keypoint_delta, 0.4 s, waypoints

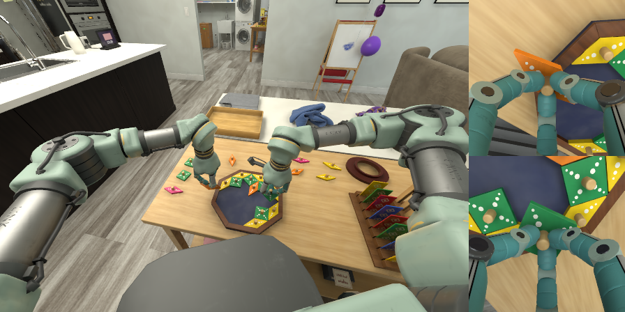R 138 498 348, 2 100 8, 86 -6 51, 7, tips 0 -16 147, 7 5 147, -8 5 146. L -95 498 386, 0 100 1, 50 -1 86, 8, tips 0 12 146, 10 -6 146, -11 -6 146. Base. Head -12 43. Camera 586, 0 68 73, 100 0 0

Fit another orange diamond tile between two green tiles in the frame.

R507492506491499494480503487t500506497i494495496m506497497 L539492409501501487499500508t500495497i494503497m507504496 B500500500
